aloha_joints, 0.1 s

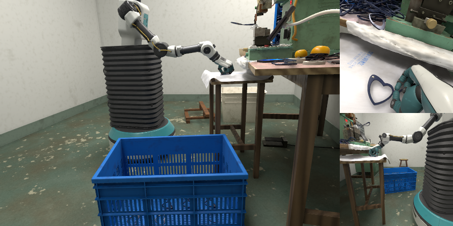R joints 44 -5 62 10 -54 12, 696 -124 649, 7 37 -93, 99 -11 3, 0, tips 17 38 106, 19 54 108, 7 44 67, -10 41 60, -21 41 54. Torso joints 207. Camera 728 -1604 821, -27 92 -28, 96 27 -5
[0.773, -0.089, 1.076, 0.175, -0.948, 0.203, 0.00, 0.017, 0.038, 0.106, 0.019, 0.054, 0.108, 0.007, 0.044, 0.067, -0.010, 0.041, 0.060, -0.021, 0.041, 0.054, 0.207]

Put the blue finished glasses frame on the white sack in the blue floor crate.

[0.760, -0.069, 1.173, 0.189, -1.032, 0.210, 0.00, 0.018, 0.041, 0.105, 0.019, 0.052, 0.106, 0.007, 0.044, 0.067, -0.010, 0.041, 0.060, -0.021, 0.041, 0.054, 0.207]
